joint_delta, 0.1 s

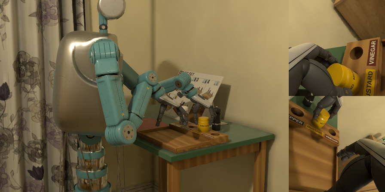R joints 13 16 -40 144 -9 -109 38, 348 -120 892, 0 0 -100, 100 0 0, 96, tips 15 -12 123, 21 106 124, 4 106 125. L joints 47 10 -52 93 17 -78 34, 536 11 858, 2 1 -100, -94 35 -1, 46, tips 16 -15 125, 22 -76 126, 4 -75 126. Torso joints 302. Base. Camera 15 -1685 1294, 14 98 -17, 99 -14 -1

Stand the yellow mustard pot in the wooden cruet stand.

Rt500500500 L496500498494497508500485t501475495i499516497m500509498 B500500500
